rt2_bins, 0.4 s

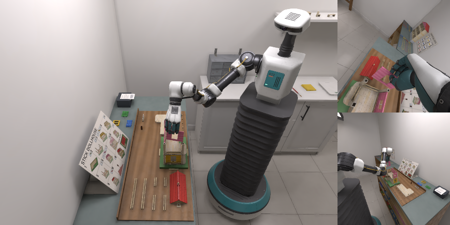R 585 -340 322, 7 0 -100, 88 47 6, 0, tips 16 44 121, 22 59 124, 4 58 122, -12 67 122, -27 69 110. Base. Camera 1293 82 1119, -65 -43 -63, -55 83 0

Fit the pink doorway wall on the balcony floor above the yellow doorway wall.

0 128 128 128 128 128 128 255 128 128 128 128 128 128 128 128 128 128 128 128 128 128 128 112 106 135
